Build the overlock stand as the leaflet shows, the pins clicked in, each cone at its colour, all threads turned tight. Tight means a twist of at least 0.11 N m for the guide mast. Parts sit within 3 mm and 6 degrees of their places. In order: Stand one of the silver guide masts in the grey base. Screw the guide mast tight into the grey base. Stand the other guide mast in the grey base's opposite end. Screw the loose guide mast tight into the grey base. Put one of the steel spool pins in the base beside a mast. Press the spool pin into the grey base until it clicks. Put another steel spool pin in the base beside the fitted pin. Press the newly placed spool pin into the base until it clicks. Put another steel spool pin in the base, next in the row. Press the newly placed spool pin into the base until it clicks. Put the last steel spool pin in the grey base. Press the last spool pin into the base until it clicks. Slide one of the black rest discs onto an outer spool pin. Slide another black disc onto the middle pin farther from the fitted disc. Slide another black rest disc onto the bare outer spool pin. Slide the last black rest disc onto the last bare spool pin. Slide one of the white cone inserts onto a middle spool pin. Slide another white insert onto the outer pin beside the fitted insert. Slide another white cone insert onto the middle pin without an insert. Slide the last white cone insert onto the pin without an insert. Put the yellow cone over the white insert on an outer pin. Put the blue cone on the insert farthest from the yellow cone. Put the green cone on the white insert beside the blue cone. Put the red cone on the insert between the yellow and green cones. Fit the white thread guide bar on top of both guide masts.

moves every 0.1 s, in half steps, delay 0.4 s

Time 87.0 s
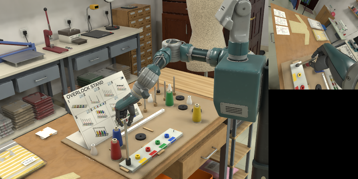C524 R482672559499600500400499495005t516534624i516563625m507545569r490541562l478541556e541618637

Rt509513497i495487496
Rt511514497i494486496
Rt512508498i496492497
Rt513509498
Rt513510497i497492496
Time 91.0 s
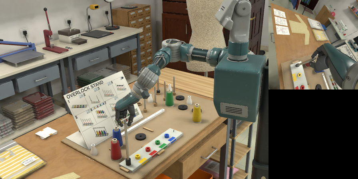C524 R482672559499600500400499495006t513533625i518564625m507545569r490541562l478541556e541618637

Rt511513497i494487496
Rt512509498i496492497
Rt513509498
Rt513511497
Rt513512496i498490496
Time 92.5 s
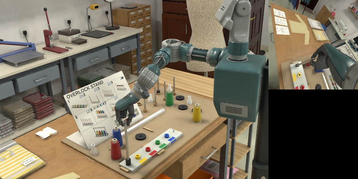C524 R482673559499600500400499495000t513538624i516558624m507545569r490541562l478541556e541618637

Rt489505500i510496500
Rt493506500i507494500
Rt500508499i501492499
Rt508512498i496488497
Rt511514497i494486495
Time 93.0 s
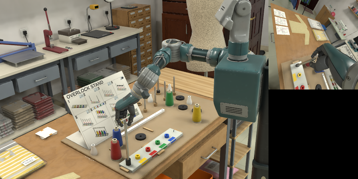C524 R482672559499600500400499495005t511534624i520563624m507545569r490541562l478541556e541618637

Rt512509498i496492497
Rt512509498
Rt512510497i497492497
Rt512511496i497491496
Rt512512495i497490495
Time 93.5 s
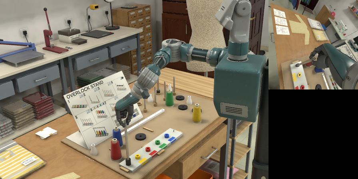C524 R482672559499600500400499495000t507541624i524555624m507545569r490541562l478541556e541618637

Rt512514495i498488495
Rt511515494i498488495
Rt511516494i499487495
hold
Rt505499500i499502500
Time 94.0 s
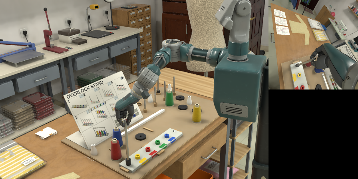C524 R482672559499600500400499495000t509539624i520557624m507545569r490541562l478541556e541618637

Rt504496500i499505500
Ri500506500
Rt498498500i502504500
Rt493500500i507500500
Rt489504500i510496500
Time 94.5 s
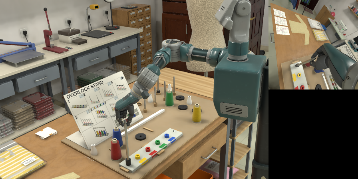C524 R482672559499600500400499495000t513537625i516558625m507545569r490541562l478541556e541618637

Rt490505500i509495500
Rt497507499i503493499
Rt505511498i497490497
Rt511514497i494486496
Rt513509498i496491497
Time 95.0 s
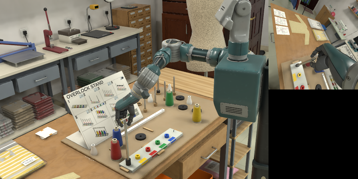C524 R482672559499600500400499495004t509534625i522562625m507545569r490541562l478541556e541618637

hold
Rt512509498i497492497
Rt512511497i497491496
Rt512512495i497490495
Rt512513495i497489495
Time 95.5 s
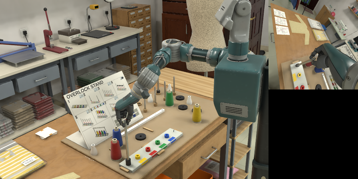C524 R482672559499600500400499495000t507541624i523555624m507545569r490541562l478541556e541618637

Rt512514494i498488495
Rt511515494
Ri500487495
Rt506516495
Rt506509497i500493497
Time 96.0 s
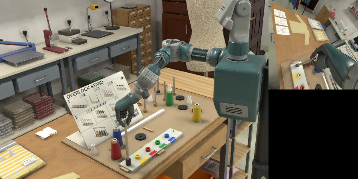C524 R482672559499600500400499495000t509539624i520557624m507545569r490541562l478541556e541618637

Rt505500499i500503499
Rt505496500i499506500
hold
Rt501497500
hold
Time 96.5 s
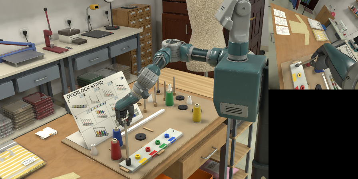C524 R482672559499600500400499495000t511537624i516558624m507545569r490541562l478541556e541618637

Ri500501500
Ri500499500
Rt500499500i500499501m500499504r500500502l500500501
Rt499498500r500499503l501498503
Rt500499501i500502501m499499504r500499503l501498504
Rt499503500i500496500m499500502
Rt500504500r500500501l500500501
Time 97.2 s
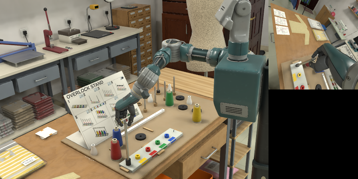C524 R482672559499600500400499495006t516533624i515564624m507545569r490541562l478541556e541618637

Rt500505500i501494500
Rt500504500i501495500
Rt500504500i500499500
Rt500503498i500495498
Rt501509497i502490496m500500497r500500497l500500498
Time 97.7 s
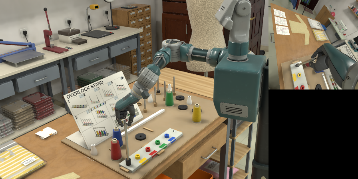C524 R482672559499600500400499495005t515533624i515562626m506544574r490540566l479539560e541618637

Rt502513495i503485494l501500497
Rm500500497r500500497
Rm500500497r500500497l501501497
Rm500500497r500500497
Rm500500497r500500497l500500498
Rm500500497r500500497l500500498
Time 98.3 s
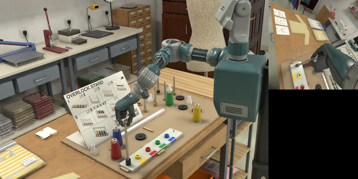C524 R482673559499600500400499495000t516536624i517558625m506544571r490540563l479539557e541618637

hold
Ri501487495m500500497r500501497l500501498
hold
Rm500500497l500501498
hold
Rm500501498r499501499l500501499
hold
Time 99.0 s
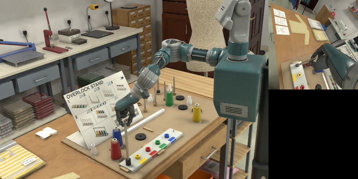C524 R482673559499600500400499495000t516537624i516558625m506544566r490541558l479540553e541618637

hold
Rr500502499
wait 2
Rt501511496i502489496m500500501r500499501l500500501
Rt500498500i500502500m500500502r500499502
Rt500495500i501505500m500500503r500499503l500499502
Rt496496500i503504500l501499502
Rt492499500i507500500m500500502r500499502
Rt490504500i509496500m500500502l501500502
Rt492505500i508495500r500500502
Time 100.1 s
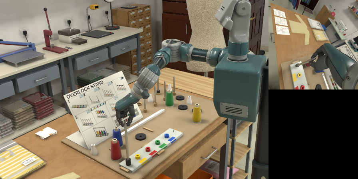C524 R482673559499600500400499495002t515535624i516560625m506545564r490542557l478542552e541618637

Rt498508500i502493499
Rt506511498i497489497m500500501r500500501
Rt511514497i494486495l500500501
Rt513509498i496490497
Ri496491497m500500501r500500501
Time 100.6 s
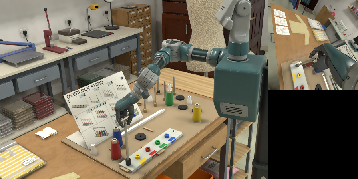C524 R482672559499600500400499495001t505536624i526559625m506545567r490541560l479541554e541618637

hold
Rt512510496i497490495
Rt511512496i497489495
Rt511513494i497488494
Rt511514494i498487494
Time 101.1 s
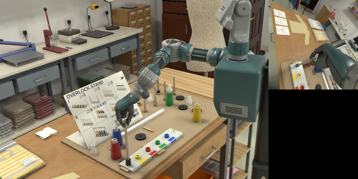C524 R482672559499600500400499495000t508540624i522555625m506545568r490541561l478541556e541618637

Rt510515494
Rt509516494
Rt504500500i498501500
Rt504497500i498504500
Rt504495500i499505500
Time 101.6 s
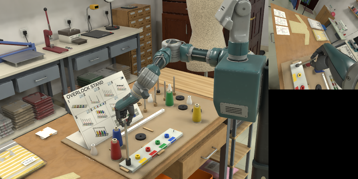C524 R482673559499600500400499495000t512537624i517557625m506545569r490541562l478541556e541618637

Rt500497500i501503500m500499501
Rt494499500i506501500
Rt489503500i509498500
Rt489505500i509495500
Rt495507500i505494500
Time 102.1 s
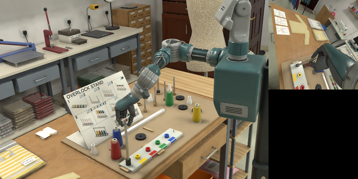C524 R482672559499600500400499495005t516533624i516561625m506545569r490541562l478541556e541618637

Rt503510499i499491498
Rt510513498i495487496
Rt511513497i494486495
Rt512508498i496491497
Rt512509497
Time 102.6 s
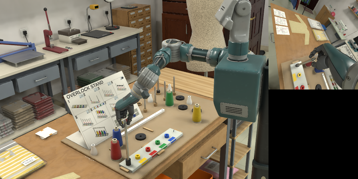C524 R482672559499600500400499495000t505538624i526557625m506544570r490541562l478541556e541618637

Ri498490496
Rt512512496i497489495
Rt512513495
Ri498488494
Rt512515494i499487494
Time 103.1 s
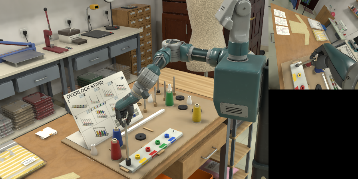C524 R482672559499600500400499495000t508539624i522555625m506544570r490541562l478541556e541618637

hold
Ri500485495
Rt504498500i498502500
Rt503495500i499505500
Rt501495500
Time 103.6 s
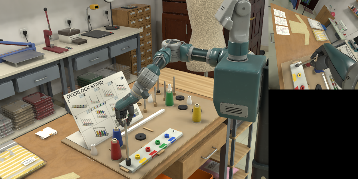C524 R482673559499600500400499495000t511537624i518557625m506544570r490541562l478541556e541618637

Rt496497500i504502500
Rt491501500i508499500
Rt489505500i510496500
Rt492506500i507495500
Rt500508499i502492499
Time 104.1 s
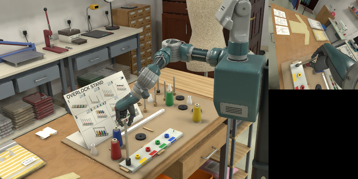C524 R482672559499600500400499495005t516533624i516562625m506544570r490541562l478541556e541618637

Rt507512498i496488497
Rt511514497i494486495
Rt512509498i495491496
hold
Rt513510497
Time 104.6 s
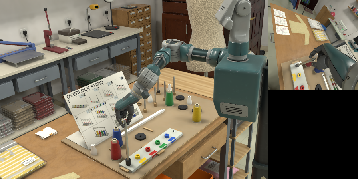C524 R482672559499600500400499495000t506539624i526555625m506544570r490541562l478541556e541618637

Rt512511496i498490496
Rt512512495i498488495
Rt511514495i498487495
Rt510515494i498486494
hold
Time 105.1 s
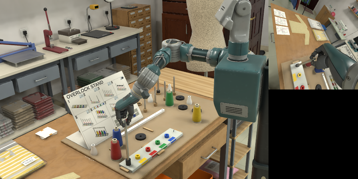C524 R482672559499600500400499495000t508539624i522555625m506544570r490541562l478541556e541618637

hold
Rt504499500i498501500
Rt504496500i498504500
Rt503496500i498505500
Rt499497499i502503499
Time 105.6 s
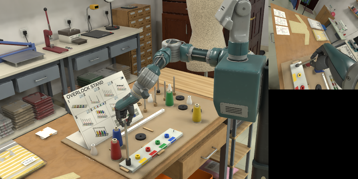C524 R482672559499600500400499495000t513537624i517557625m506544570r490541562l478541556e541618637

Rt493500500i507501500
Rt489503500i510497500
Rt490505500i509495500
Rt496507499i503493499
Rt505510499i498490498
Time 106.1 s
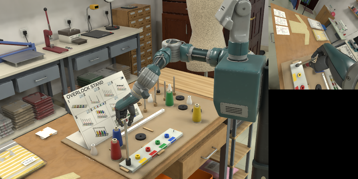C524 R482672559499600500400499495005t515533624i517562625m506544570r490541562l478541556e541618637

Rt510514498i494486496
Rt513509499i495490497
hold
Rt512509497
Rt512511496i497490495
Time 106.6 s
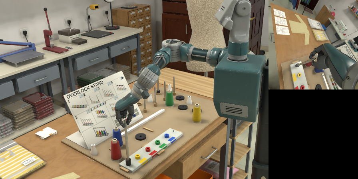C524 R482672559499600500400499495000t507540624i525554625m506544570r490541562l478541556e541618637

Rt512512495i497489494
Rt511513495i497488494
Rt511514494
Rt509515494
Rt508516494i500485495
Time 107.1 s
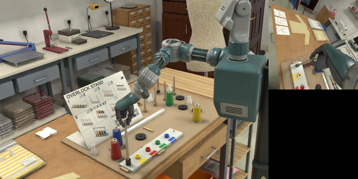C524 R482672559499600500400499495000t509538624i521556625m506544570r490541562l478541556e541618637

Rt503500500i498501500
Rt503498500i498503500
Rt502495500i499505500
Rt500496500i500503500
Rt495498500i505501500
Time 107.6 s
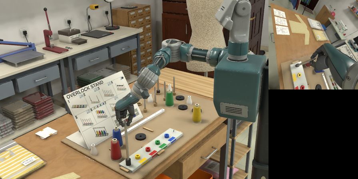C524 R482672559499600500400499495000t514537624i517558625m506544570r490541562l478541556e541618637

Rt491502500i509498500
Rt489505500i510496500
Rt493507499i506494499
Rt501509499i500492498
Rt509513498i496488496
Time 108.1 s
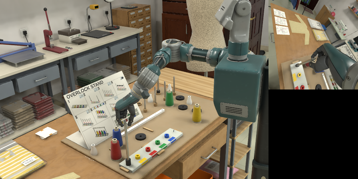C524 R482672559499600500400499495006t513532624i519562625m506544570r490541562l478541556e541618637

Rt511514497i494486495
Rt512508498i496491497
Rt512508498
Rt513510497i498490496
Rt512511496i497489495
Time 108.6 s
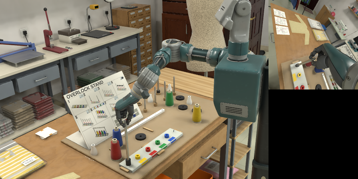C524 R482672559499600500400499495000t507541624i525554624m506544570r490541562l478541556e541618637

Rt512512495
Rt512513495i497488495
Rt511515494i498487494
hold
hold
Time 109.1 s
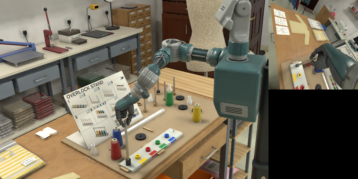C524 R482672559499600500400499495000t509539624i521556625m506544570r490541562l478541556e541618637

Rt504499500i498502500
Rt504496500i498505500
Rt502495500
Rt497497500i502503500
Rt492500500i507500500
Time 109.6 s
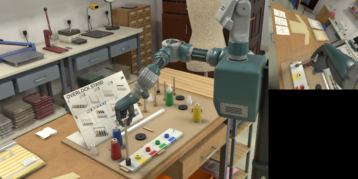C524 R482672559499600500400499495000t513537624i518558625m506544570r490541562l478541556e541618637

Rt489504500i510496500
Rt491506500i509495500
Rt498508499i503493499
Rt506511498i497489497
Rt511514497i494486495
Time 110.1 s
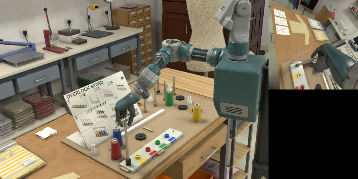C524 R482672559499600500400499495005t511533624i521562625m506544570r490541562l478541556e541618637

Rt512509498i495490497
hold
Rt512509497
Rt512511496i497490495
Ri497489495
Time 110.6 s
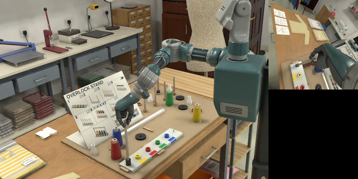C524 R482672559499600500400499495000t507541624i524554624m506544570r490541562l478541556e541618637

Rt511513495
Rt511514494i497487494
Rt511515494
Rt510516494
Rt504500500i499501500
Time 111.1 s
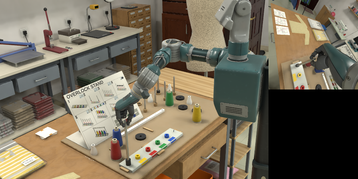C524 R482672559499600500400499495000t510538624i521555625m506544570r490541562l478541556e541618637

Rt501497500i499504500
Rt500495500i499505500
Rt498497500i501504500
Rt493499500i505501500
Rt489503500i509498500
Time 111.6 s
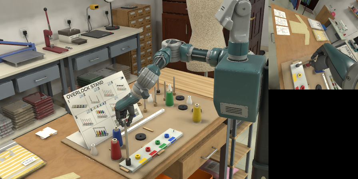C524 R482672559499600500400499495000t516536624i516558625m506544570r490541562l478541556e541618637

Rt489505500i510495500
Rt495507499i506494499
Rt503510499i499491498
Rt510513497i495487496
Rt511513497i494486496
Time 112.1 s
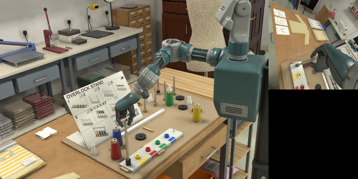C524 R482672559499600500400499495004t508534624i523561625m506544570r490541562l478541556e541618637

Rt512508498i496491497
hold
Rt513510497i498490496
Rt512511496i497490495
Rt513512495i497489494
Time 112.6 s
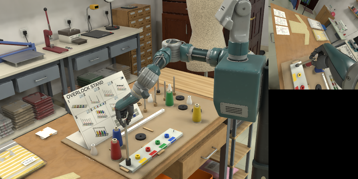C524 R482672559499600500400499495000t507541624i523554625m506544570r490541562l478541556e541618637

Rt512513495i497488494
hold
Rt511515494i499486495
Rt511516494
Rt506498500i499502500
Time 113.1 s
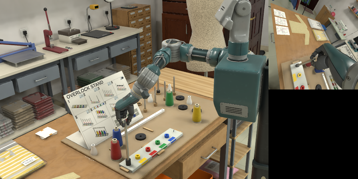C524 R482672559499600500400499495000t509538624i520556625m506544570r490541562l478541556e541618637

Rt504495500i499505500
Rt502495500i500505500
Rt497497500i504502500
Rt491501500i508499500
Rt489504500i510496500
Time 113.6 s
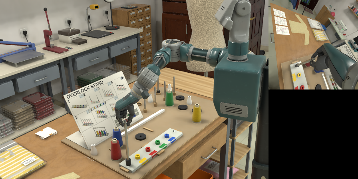C524 R482672559499600500400499495001t514536624i516559625m506544570r490541562l478541556e541618637

Rt492506500i507494500
Rt500508500i502492499
Rt508512498i496488496
Rt511514497i494486495
Rt512509498i495491497
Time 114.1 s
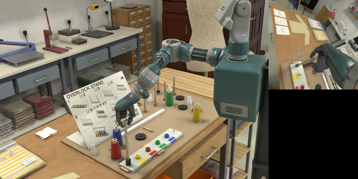C524 R482672559499600500400499495002t506535624i525560625m506544570r490541562l478541556e541618637

hold
Rt512509497
Rt512511496i498490495
Rt512512495i498489494
Rt511514495i497488494
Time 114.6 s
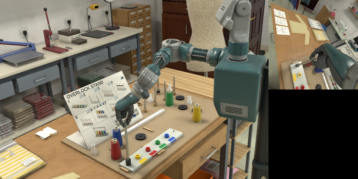C524 R482672559499600500400499495000t507540624i522555625m506544570r490541562l478541556e541618637

Rt511514494
Rt511515494
Ri500486495
Rt505499500i498502500
R502498499t504496500i498504500
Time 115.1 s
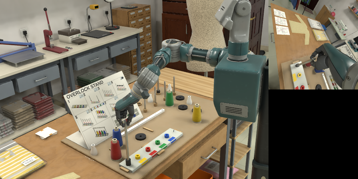C524 R482673559499600500400499495000t510538624i519557625m506544570r490541562l478541556e541618637

Rt503496500i499505500
Rt499497500i502503500
Rt493500500i506500500
Rt489503500i510497500
Rt489505500i509495500
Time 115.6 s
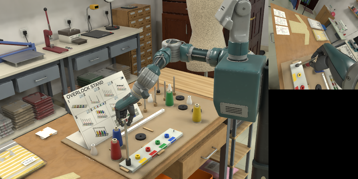C524 R482672559499600500400499495003t515534624i516560625m506544570r490541562l478541556e541618637

Rt496507499i504494499
Rt505511499i498490498
Rt511514498i495486496
Rt513509499i495490497
Rt512508498
